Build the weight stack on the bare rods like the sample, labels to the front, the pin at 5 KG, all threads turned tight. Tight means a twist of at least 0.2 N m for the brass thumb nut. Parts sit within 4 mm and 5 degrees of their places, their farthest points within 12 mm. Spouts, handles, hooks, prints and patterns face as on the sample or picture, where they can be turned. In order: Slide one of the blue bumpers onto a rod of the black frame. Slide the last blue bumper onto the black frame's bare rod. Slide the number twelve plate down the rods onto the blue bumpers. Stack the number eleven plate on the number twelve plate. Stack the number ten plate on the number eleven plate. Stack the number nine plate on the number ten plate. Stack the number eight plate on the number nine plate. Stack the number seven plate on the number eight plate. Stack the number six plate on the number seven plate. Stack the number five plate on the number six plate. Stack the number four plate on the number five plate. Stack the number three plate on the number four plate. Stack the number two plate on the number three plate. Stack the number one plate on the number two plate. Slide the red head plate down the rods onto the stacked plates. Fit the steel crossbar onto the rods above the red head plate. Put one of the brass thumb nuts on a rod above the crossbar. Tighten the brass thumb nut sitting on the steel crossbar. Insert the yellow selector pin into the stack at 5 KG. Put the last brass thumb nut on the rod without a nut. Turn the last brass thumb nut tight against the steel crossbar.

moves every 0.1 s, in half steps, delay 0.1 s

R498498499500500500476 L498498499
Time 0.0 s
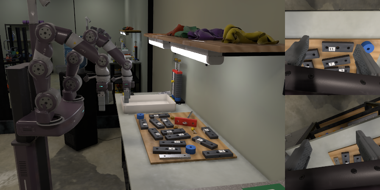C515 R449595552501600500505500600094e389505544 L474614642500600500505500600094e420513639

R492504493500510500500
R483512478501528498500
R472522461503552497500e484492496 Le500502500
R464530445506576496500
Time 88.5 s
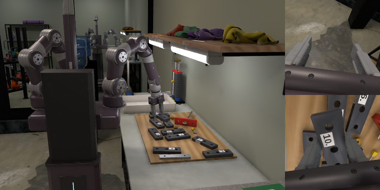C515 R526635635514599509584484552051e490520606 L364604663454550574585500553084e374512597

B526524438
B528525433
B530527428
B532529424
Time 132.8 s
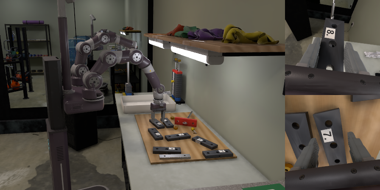C515 R526653650500600500406500467062e485541634 L473559818490552585599501511050e425518728

L481448619505498498500
L484474621
L487488603504500500500
L491490572
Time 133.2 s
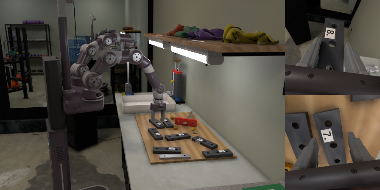C515 R526653650500600500406500467062e485541634 L469552843489552585599500513050e429529745

L493486538
L496486511
hold
hold
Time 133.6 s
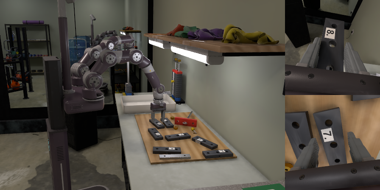C515 R526652650500600500406500467062e485541634 L468552851489551585599500513050e430533750

hold
R498512499500498500500 L497514497
R498524499 L498536495
R498528499 L498550495
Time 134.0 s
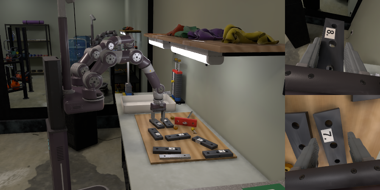C515 R526654650500600500406500466062e486543635 L468555852489551585599500512050e430534749

R497526497 L498548493504500501500
L497544492
L497536492
R499498497 L497538492
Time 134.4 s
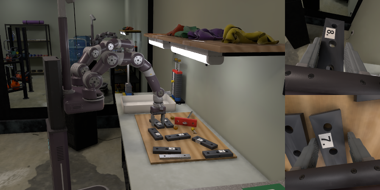C515 R526659650500600500406500466062e487546635 L468563851489548587599499512050e429535748

hold
L499490497503500499500
R497498497
hold
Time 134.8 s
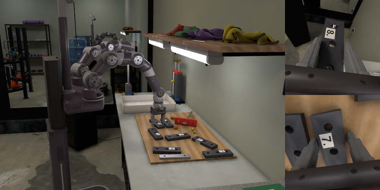C515 R526659650500600500406500466062e487546635 L468569851489551586599500513050e429536749

R499498497500500500460
R499498497500500500460
R499498497500500500460
hold
